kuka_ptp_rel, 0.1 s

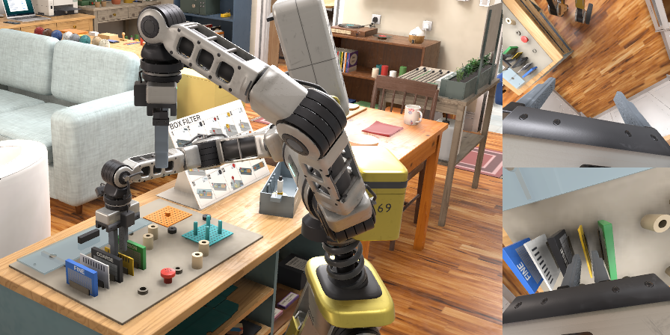R joints 63 39 -67 82 -112 92 80, 508 -229 71, 0 0 -100, -67 -75 0, 21. L joints 154 36 -123 77 -44 111 -145, 392 242 512, 0 0 -100, 0 100 0, 110. Torso joints 446. Base. Camera 382 1289 878, -13 -93 -35, -99 12 5

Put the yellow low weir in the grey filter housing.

R: PTP_REL {A1 -0.31, A2 -0.13, A3 -0.16, A4 -0.32, A5 -0.22, A6 -0.46, A7 -0.13}
